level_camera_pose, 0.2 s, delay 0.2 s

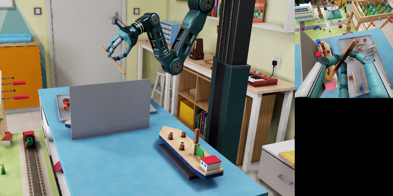R -156 301 1424, -68 73 -2, 26 27 93, 22, tips 0 -11 155, 20 12 156, -21 12 156. Base. Camera 624, 1 34 94, 100 -3 0
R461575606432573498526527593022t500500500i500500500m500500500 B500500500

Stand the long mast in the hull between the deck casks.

R471565584420560492510527596007t500515492i499497500m501497500
